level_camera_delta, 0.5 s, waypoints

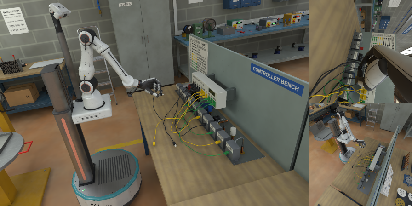R -24 740 1513, 78 57 -27, 35 -3 94, 2, tips 24 50 154, 26 82 156, 9 64 88, -14 61 79, -32 60 72. Base. Camera 912, -5 47 88, 99 11 0

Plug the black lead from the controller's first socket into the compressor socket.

R554565668499445508498t502518491i504482489m500500500r500500500l501500500 B500500500
